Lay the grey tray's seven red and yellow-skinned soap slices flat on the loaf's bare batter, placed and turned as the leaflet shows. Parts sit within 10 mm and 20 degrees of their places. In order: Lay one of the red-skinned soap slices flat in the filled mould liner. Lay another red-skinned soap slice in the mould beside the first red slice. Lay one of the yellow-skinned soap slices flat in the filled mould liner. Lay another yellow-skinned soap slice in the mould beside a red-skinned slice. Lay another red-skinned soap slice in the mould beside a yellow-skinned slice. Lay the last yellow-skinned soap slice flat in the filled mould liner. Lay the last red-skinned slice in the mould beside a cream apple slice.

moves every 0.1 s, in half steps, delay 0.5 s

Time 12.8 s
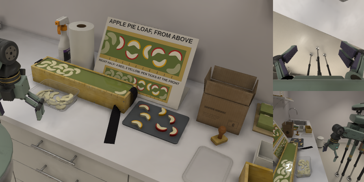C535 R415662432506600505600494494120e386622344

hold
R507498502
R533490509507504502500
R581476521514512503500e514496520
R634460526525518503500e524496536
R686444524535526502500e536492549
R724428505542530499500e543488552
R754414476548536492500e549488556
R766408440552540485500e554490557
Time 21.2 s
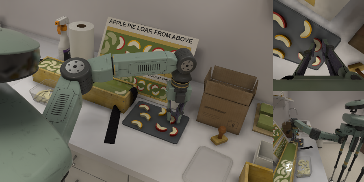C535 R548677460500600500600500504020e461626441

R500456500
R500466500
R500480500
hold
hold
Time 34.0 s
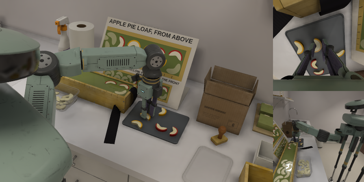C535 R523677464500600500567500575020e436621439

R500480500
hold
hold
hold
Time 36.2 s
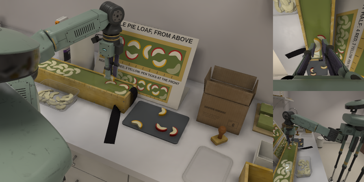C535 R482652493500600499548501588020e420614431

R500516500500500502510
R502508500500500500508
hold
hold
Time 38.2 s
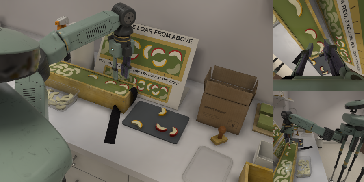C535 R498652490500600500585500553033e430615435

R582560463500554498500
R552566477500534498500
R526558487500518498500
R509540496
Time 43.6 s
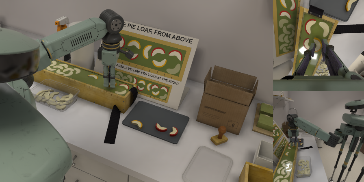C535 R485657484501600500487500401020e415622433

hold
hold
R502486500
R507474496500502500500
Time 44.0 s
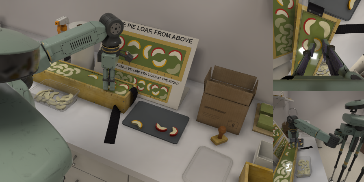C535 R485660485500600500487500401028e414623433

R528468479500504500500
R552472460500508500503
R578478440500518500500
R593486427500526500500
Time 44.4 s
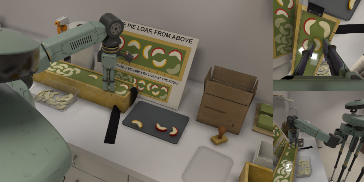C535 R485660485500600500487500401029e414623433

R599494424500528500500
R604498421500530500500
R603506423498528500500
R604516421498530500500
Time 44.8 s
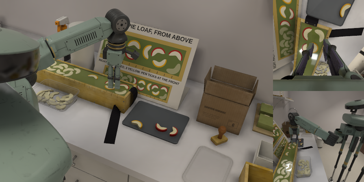C535 R492654479500600500482501402031e418620433

R595534427500528498500
R585550434500528498500
R559560455500520500500
R536564472500514500500
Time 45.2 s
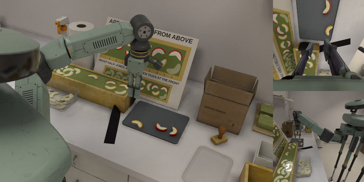C535 R513653463500600501463501407032e429618436

R516554488
R505538497
R500518500
hold
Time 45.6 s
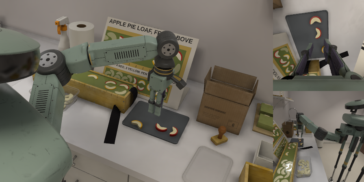C535 R532660449500600500445500416032e443619439

hold
hold
R499512502
R499524502498500499500
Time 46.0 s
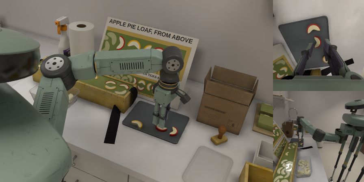C535 R535670446500600500442500419032e447624441

R498530500
R500528500
R500520500
R500514500
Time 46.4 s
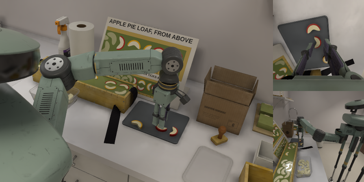C535 R535670446500600500442500419032e446625441

hold
R500502500
R500500500500498500483
hold
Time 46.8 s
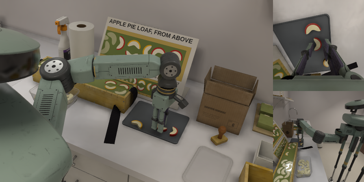C535 R535676447500600499442500419032e445628442

R500500500500500500500
hold
hold
hold
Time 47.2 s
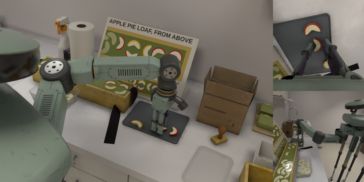C535 R535677447500600499442500419032e445629442

hold
R500490500
R500480500
R500464500
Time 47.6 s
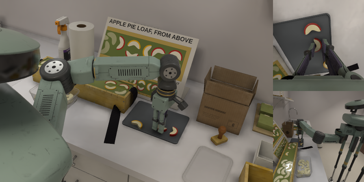C535 R535677447500600499442500418020e445628442

R500456500
R500462500
R500474500
R500488500
hold
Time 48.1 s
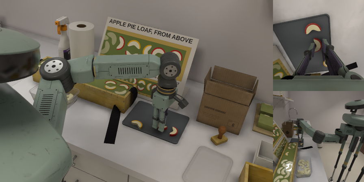C535 R535675447501600499442500418020e445628442

hold
hold
hold
R498484500
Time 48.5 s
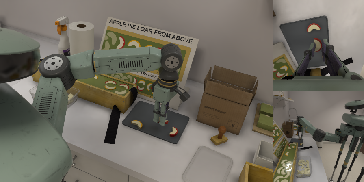C535 R535668447501600499442500418020e446624441

R493468504
R473448517500498500500
R452440532500496500500
R424442552500494500500
R401456568500492502500
R389474575500492502500
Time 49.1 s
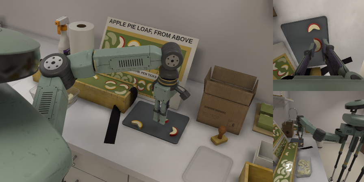C535 R535665447500600499442500419020e446623441

R387486577500492502500
R385496578500492502500e427502479
R383500578500490502500e429488470
R385500578500490500500e437488470
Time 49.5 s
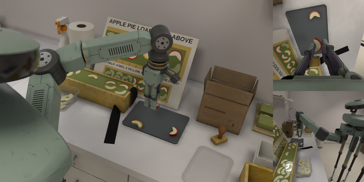C535 R523654455501600500445500417020e439619439

R383500578502490501500
R385506578502492501500
R391510574500492502500
R405516565
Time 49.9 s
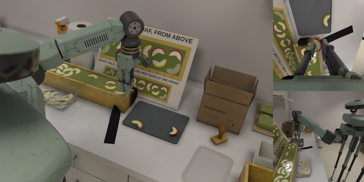C535 R499652470500600499450500414020e423619435

R428522549
R456528529502498501500
R483530513
R499524502
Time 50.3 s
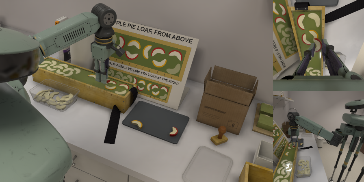C535 R475652486500600500455500410020e412619430

R502516500500502500510
R500508500500500500508
R500504500500500500500
hold
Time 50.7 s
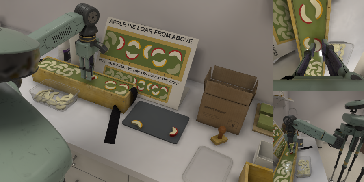C535 R462657495500600500458500409020e407622429

hold
hold
R504484499
R511470493500500500503
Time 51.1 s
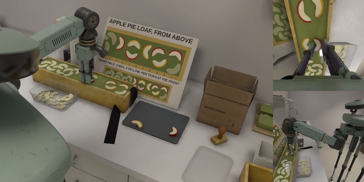C535 R462660495500600500458500409027e406624429

R534466471500502500500
R563472447500506500506
R589480427500510500500
R606488414500514500503
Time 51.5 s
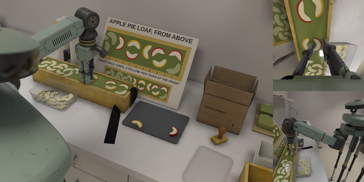C535 R462660495500600500457500410028e406624429

R610496411498516500500
R611498409498516499500
R611500409498514499500
R607504410500516498500
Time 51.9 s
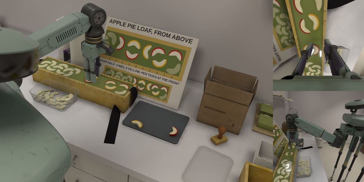C535 R471653488500600500455500411035e408620428

R600518413500516498500
R584536424498514499500
R550562453498512499500
R521580478
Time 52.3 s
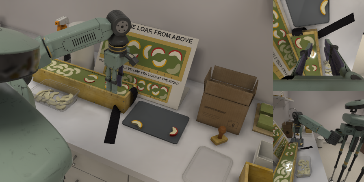C535 R494652469500600500446500416037e415618431

R503570497500504498500
R500548500
R500522500
R500508500
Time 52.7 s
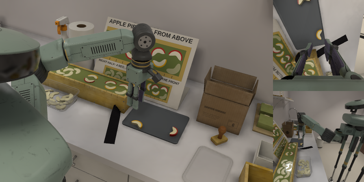C535 R513657453500600500437500422037e426617435

hold
hold
R500510500
R500522500500500502500
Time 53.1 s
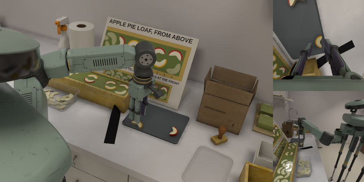C535 R514670451500600500435500424037e426623437

R498528500
R498528499
R498520499
R500514500
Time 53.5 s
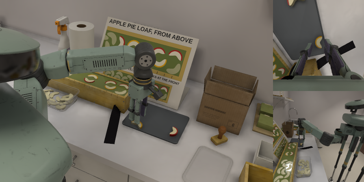C535 R514670451501600500435500424037e426624437

hold
hold
R500500500
R500500500500500500483
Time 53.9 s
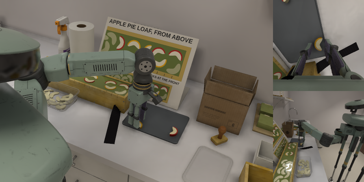C535 R514676451500600500435500424037e425626438

hold
hold
hold
hold
hold
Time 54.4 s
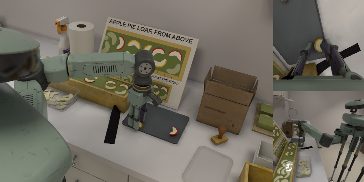C535 R514677451500600500435500424037e425627438

R500496500
R500486500
R500472500
R500458500
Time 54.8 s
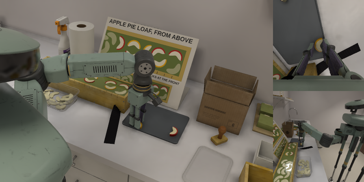C535 R514677451500600500435500424025e425627438

R500458500
R500468500
R500480500
hold
hold
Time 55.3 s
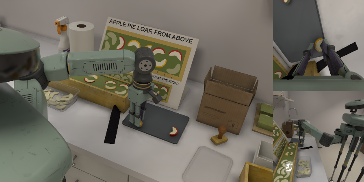C535 R514673451500600500435500424025e425625438

hold
hold
R500488500500498500500
R497472503500494500500
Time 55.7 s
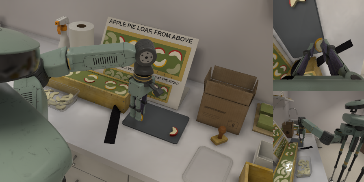C535 R514667451500600500435500424025e426622437

R487454515500478500500
R478446528500458500500
R464448544500438500500
R450458558500422500500
R443472568500414500500
R441482570500414500500
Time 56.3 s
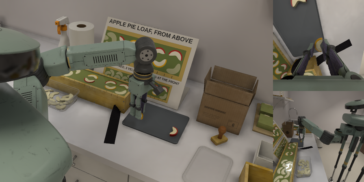C535 R514665452500600500436500423025e426621436

R441490570500414500500
R440496573502414500500
R438500573502414500500
R439502571500414502500
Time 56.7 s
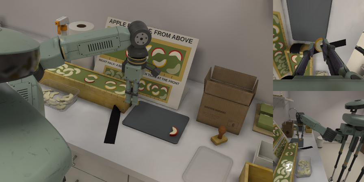C535 R506654460500600500472500404025e423614433

R438506573500414502500e494508499
R443510570502422500500e496518507
R449518560502440500500e494520508
R457524550500460502500
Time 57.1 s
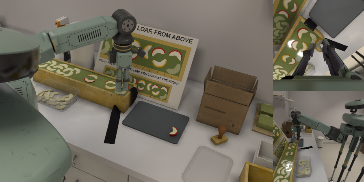C535 R494652475501600499534499406025e418610429

R476528529500482502500
R492528510
R499522502
R500514500502502500510
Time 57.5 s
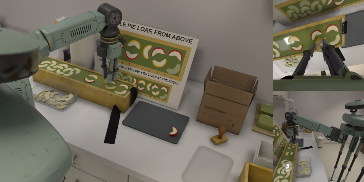C535 R481653489501600500581499442025e417612429

R502506500502502500509
R502502500500500500500
hold
hold
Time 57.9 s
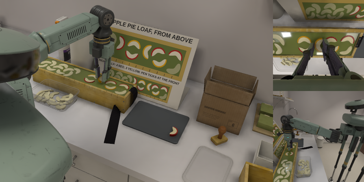C535 R475658496500600499591500458025e416615430

hold
R501484498
R510470491
R538466472
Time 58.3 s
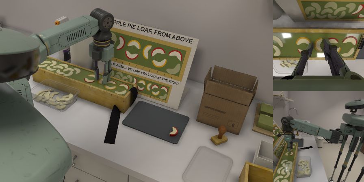C535 R475660497500600500591500458034e416615430

R566474451
R594482429
R608488420500498500500
R616494412e546502518
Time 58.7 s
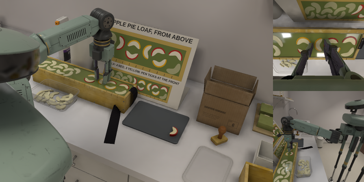C535 R476659496500600500591500458034e416615430

R613498414500496500500e553510522
R613500416
R617500413498498499500
R616504412498498499500e579508520
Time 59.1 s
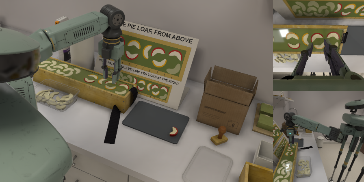C535 R488653487500600500591500458034e420611430

R611510417e583518521
R609526417500498500500e586516514
R603542423500498500500
R580558439
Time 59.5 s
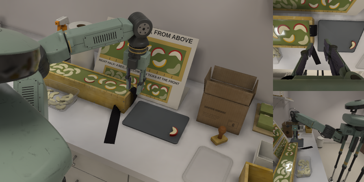C535 R512653470500600501591500460034e431610433

R552566462500498498500
R526562481
R511546493
R500522500
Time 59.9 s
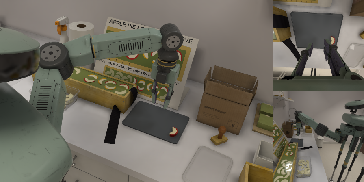C535 R535655452500600500592500461034e448612436

hold
hold
R500500500
R500502500
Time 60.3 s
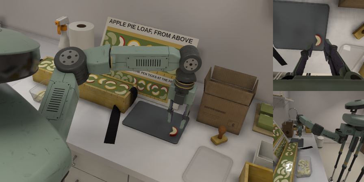C535 R548667442500600500592500462034e459616438

R500512502
R500522502
R500528502
R502528500
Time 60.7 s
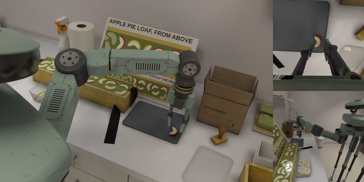C535 R548670442500600500593500462034e458617438

R500522500
R500514500
R500506502500498500500
hold
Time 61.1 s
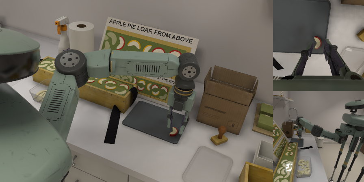C535 R548673442500600500593500462034e458618439

hold
R500500498500500500482
hold
R500500500
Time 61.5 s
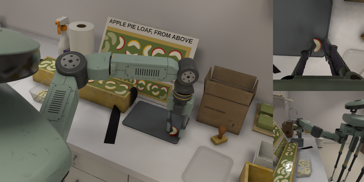C535 R548677442500600500593500462034e458620439

hold
hold
hold
R500498500
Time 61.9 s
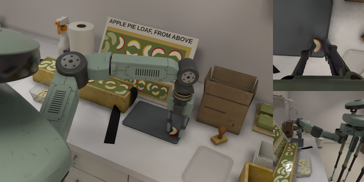C535 R548678442500600500593500463031e458620439

R500490500
R500480500
R500466500
R500456500
R500460500
R500472500
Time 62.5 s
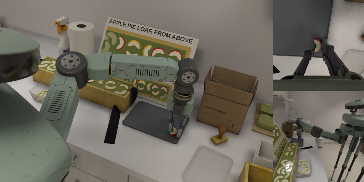C535 R548677442500600500593500463020e458620439

R500488500
hold
hold
hold
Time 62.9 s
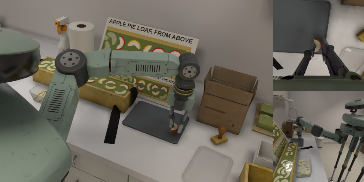C535 R548671443500600500593500463020e458617438

R499486502
R493468506
R475448516
R454440530500502500500
